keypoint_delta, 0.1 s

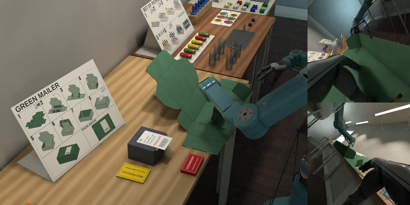R 540 1071 1778, -59 74 -32, -66 -67 -35, 96, tips 16 -12 123, 21 104 125, 4 107 125. L 268 1047 1479, 0 100 3, -41 3 -91, 96, tips 16 9 122, 22 -106 124, 5 -107 126. Base. Camera 1912, 0 55 83, 100 0 0

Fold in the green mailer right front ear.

R500500500t500500500i500502500m500500500 L503508500502497497500503488t501499501i500500500m503503500
